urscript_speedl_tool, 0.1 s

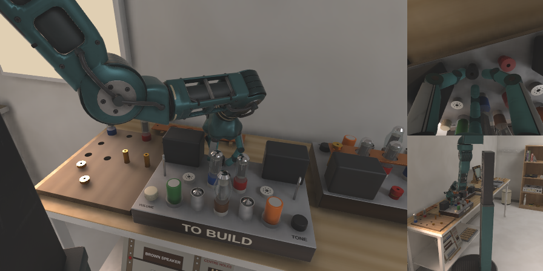R 54 410 537, 0 100 0, 52 0 -85, 32, tips 0 -26 153, 20 12 153, -20 12 152. Base. Camera 497, 1 52 85, 100 -2 0

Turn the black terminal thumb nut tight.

speedl(in_tool([0.087, -0.005, 0.006, 0.00, 0.00, 0.00]), a=5)
rq_move(203)
set_thumb([0.000, 0.000, 0.000])
set_index([0.000, 0.000, 0.000])
set_middle([0.000, 0.000, 0.000])
set_base([0.000, 0.000, 0.00])
